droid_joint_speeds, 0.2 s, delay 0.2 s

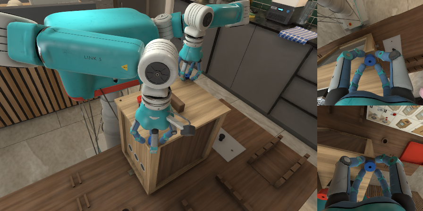R joints 115 30 -93 64 118 -88 172, 534 -64 284, 0 -1 -100, -48 -88 1, 35, tips 0 -24 123, 24 0 123, 0 25 123, -24 0 123. L joints 97 71 -64 129 -66 93 -162, 331 208 285, 1 -1 -100, -44 90 -1, 35, tips 0 24 123, 25 0 123, 0 -24 123, -25 0 123. Torso joints 377. Base. Camera 769 -221 650, -61 43 -66, 52 85 7

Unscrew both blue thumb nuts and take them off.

[0.00, 0.00, 0.00, 0.00, 0.00, 0.00, 0.00, 0.78, 0.000, 0.013, 0.000, -0.018, 0.000, 0.000, 0.000, -0.025, 0.000, 0.024, 0.000, 0.000, 0.00, 0.00, 0.00, 0.00, 0.00, 0.00, 0.00, 0.78, 0.000, -0.018, 0.000, -0.021, 0.000, 0.000, 0.000, 0.025, 0.000, 0.024, 0.000, 0.000, 0.000, 0.000, 0.000, 0.00]
